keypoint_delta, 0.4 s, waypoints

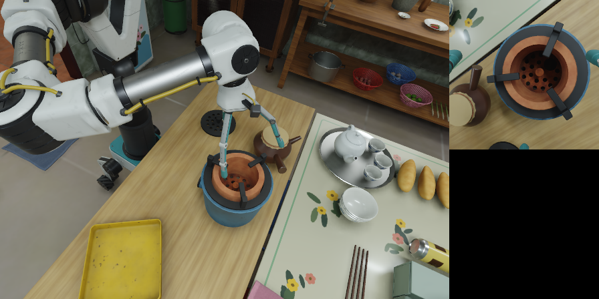R 98 531 410, 25 96 -12, -97 25 1, 175, tips 0 -97 200, 84 48 200, -83 49 200. Camera 1539, 7 80 60, 100 -9 0

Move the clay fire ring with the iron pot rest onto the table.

R487510483496499477500502520t500500500i500501500m500500500
